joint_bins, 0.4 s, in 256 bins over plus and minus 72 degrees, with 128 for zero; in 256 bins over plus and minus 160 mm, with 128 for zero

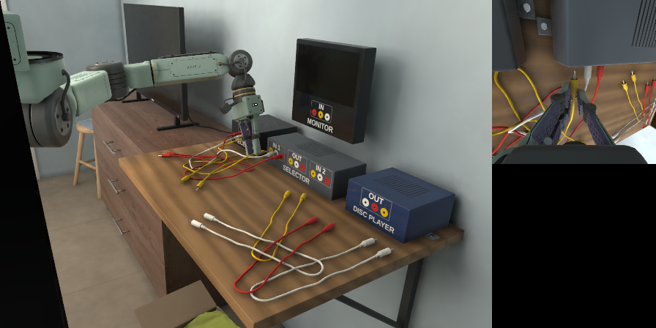R joints -58 89 85 80 -110 -87 -19, 787 92 59, -2 -39 -92, -5 -92 39, 11. Torso joints 618. Base. Camera 148 -783 458, 53 76 -38, 83 -56 2

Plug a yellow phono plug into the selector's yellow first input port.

131 128 128 124 128 128 129 0 128 128 128 128
